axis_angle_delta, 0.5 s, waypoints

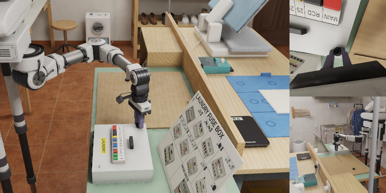R 678 -64 75, 1 0 -100, -42 91 -1, 23. Base. Camera 555 -1221 881, 11 86 -50, 99 -10 4

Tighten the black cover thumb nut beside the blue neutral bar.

position: -0.1 0.0 0.0; rotation: 0.02 0.00 -1.00 69.1; gripper: 0.0
base: 0.0 0.0 0.0
